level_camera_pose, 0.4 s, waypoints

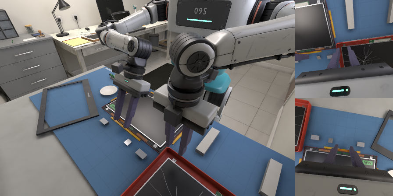R -102 391 377, -29 90 -32, -73 0 68, 47. L 70 353 242, 0 100 0, 73 0 -68, 30. Base. Camera 443, -1 61 79, 100 2 0
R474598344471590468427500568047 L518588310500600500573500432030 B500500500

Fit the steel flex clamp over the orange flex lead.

R489598364471591470427500569039 L513588313500600501574501432030
